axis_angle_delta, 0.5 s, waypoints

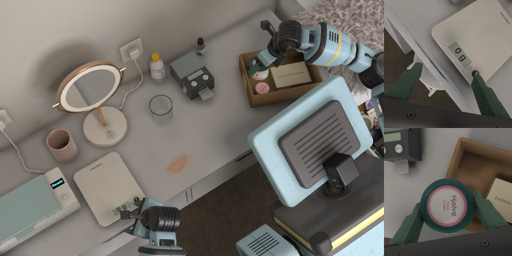R 673 -118 167, 29 21 -93, 20 -97 -16, 70. L 477 494 87, 52 29 -80, 63 -77 13, 75. Camera -57 564 1606, 41 -22 -89, -54 -84 -3

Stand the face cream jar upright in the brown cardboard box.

right position: 4.5 -3.7 -0.8; rotation: -0.34 -0.65 0.68 17.3; gripper: 6.0
left position: 0.0 0.0 0.0
